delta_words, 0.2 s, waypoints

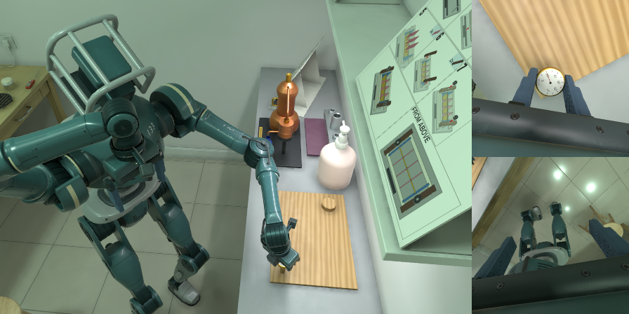R -225 630 567, 0 100 0, -66 0 -75, 110. L 143 1052 634, 19 97 18, 69 0 -73, 38. Base. Camera 1117, -1 68 73, 100 1 0

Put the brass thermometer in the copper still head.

L up 24 close 10 B500500500
